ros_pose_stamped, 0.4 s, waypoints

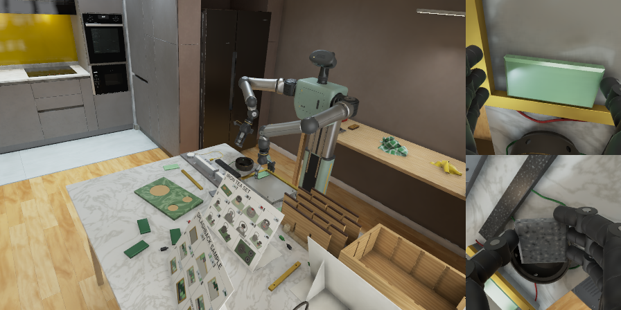R 491 -288 162, 43 -6 -90, -69 -66 -28, 46, tips 0 -33 145, 23 18 144, 0 30 146, -23 30 146. L 480 -17 53, -15 1 -99, 99 -3 -15, 114, tips 0 67 145, 23 -64 147, 0 -65 147, -23 -65 147. Base. Camera 1746 1137 1080, -57 -67 -47, -78 62 7
right_pose: {position: {x: 0.4908, y: -0.2880, z: 0.1624}, orientation: {x: -0.888, y: 0.405, z: -0.210, w: 0.064}}
right_gripper: {position: 0.0458}
right_thumb: {thumb_x: 0.0000, thumb_y: -0.0332, thumb_z: 0.1451}
right_index: {index_x: 0.0230, index_y: 0.0183, index_z: 0.1443}
right_middle: {middle_x: 0.0000, middle_y: 0.0303, middle_z: 0.1461}
right_ring: {ring_x: -0.0230, ring_y: 0.0298, ring_z: 0.1459}
left_pose: {position: {x: 0.4800, y: -0.0170, z: 0.0526}, orientation: {x: -0.716, y: -0.695, z: 0.048, w: 0.055}}
left_gripper: {position: 0.1137}
left_thumb: {thumb_x: 0.0000, thumb_y: 0.0669, thumb_z: 0.1449}
left_index: {index_x: 0.0230, index_y: -0.0641, index_z: 0.1471}
left_middle: {middle_x: 0.0000, middle_y: -0.0645, middle_z: 0.1468}
left_ring: {ring_x: -0.0230, ring_y: -0.0646, ring_z: 0.1470}
base: {forward: 0.0000, left: 0.0000, turn_left: 0.000}

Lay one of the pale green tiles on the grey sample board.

right_pose: {position: {x: 0.4903, y: -0.2872, z: 0.1630}, orientation: {x: -0.888, y: 0.405, z: -0.211, w: 0.064}}
right_gripper: {position: 0.0310}
right_thumb: {thumb_x: 0.0000, thumb_y: -0.0155, thumb_z: 0.1408}
right_index: {index_x: 0.0230, index_y: 0.0182, index_z: 0.1443}
right_middle: {middle_x: 0.0000, middle_y: 0.0154, middle_z: 0.1428}
right_ring: {ring_x: -0.0230, ring_y: 0.0160, ring_z: 0.1427}
left_pose: {position: {x: 0.4591, y: -0.0193, z: 0.0535}, orientation: {x: -0.715, y: -0.695, z: 0.048, w: 0.056}}
left_gripper: {position: 0.1139}
left_thumb: {thumb_x: 0.0000, thumb_y: 0.0671, thumb_z: 0.1453}
left_index: {index_x: 0.0230, index_y: -0.0644, index_z: 0.1470}
left_middle: {middle_x: 0.0000, middle_y: -0.0646, middle_z: 0.1468}
left_ring: {ring_x: -0.0230, ring_y: -0.0645, ring_z: 0.1469}
